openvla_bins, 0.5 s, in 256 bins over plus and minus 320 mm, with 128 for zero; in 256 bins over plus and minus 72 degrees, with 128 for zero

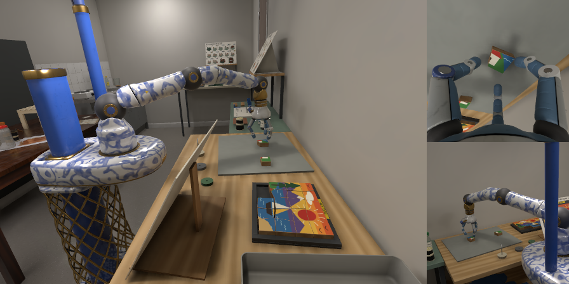R 247 -36 1130, 13 93 34, 99 -11 -7, 67, tips 0 -42 146, 36 21 147, -36 21 147. Base. Camera 448, -6 -93 -35

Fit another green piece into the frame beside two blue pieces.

128 128 129 127 126 128 121 128 128 128 128 128 128 128 128 128 128 128 128
